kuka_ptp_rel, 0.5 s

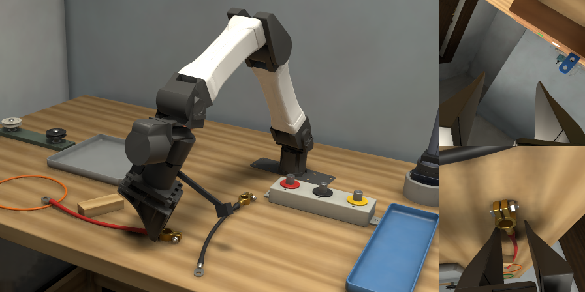R joints -6 34 84 50 111 62, 495 -367 816, 15 -37 -92, 94 34 1, 36. L joints -49 -67 173 3 28 4, 278 322 906, 96 -23 -16, 17 92 -36, 75. Camera 1224 191 1342, -80 -48 -36, -53 85 5

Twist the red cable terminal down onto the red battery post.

R: PTP_REL {A1 -0.20, A2 0.00, A3 0.41, A4 -0.24, A5 0.73, A6 -0.36}
R: GRIP(7.7)
